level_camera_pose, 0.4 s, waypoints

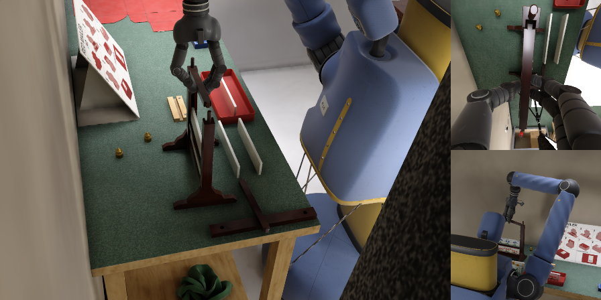R -21 698 1011, 8 98 -17, 97 -4 22, 12, tips 0 -18 176, 15 16 178, -15 16 178. Base. Camera 1010, 4 67 74, 100 -6 0
R495675503508598483597496522012t500500500i500500500m500500500 B500500500

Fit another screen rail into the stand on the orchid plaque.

R495677503508598483597496523000t500525488i500480492m500479491 B500500501
